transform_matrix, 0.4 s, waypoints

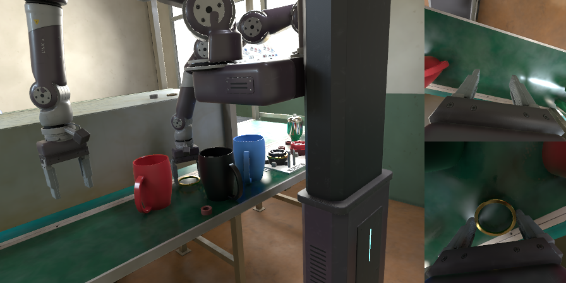R 452 36 778, 0 0 -100, 34 94 0, 87. L 288 475 939, 0 0 -100, -9 100 0, 66. Base. Camera -455 627 1197, 76 -60 -25, -64 -76 -9
right matrix: -0.941 0.338 -0.003 0.452 0.338 0.941 0.002 0.036 0.004 0.000 -1.000 0.778; gripper: 0.087
left matrix: -0.996 -0.087 -0.005 0.288 -0.087 0.996 -0.004 0.475 0.005 -0.004 -1.000 0.939; gripper: 0.066
base: 0.000 0.000 0.000

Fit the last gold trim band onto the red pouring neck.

right matrix: -0.942 0.336 -0.004 0.443 0.336 0.942 0.009 0.000 0.006 0.007 -1.000 0.852; gripper: 0.083
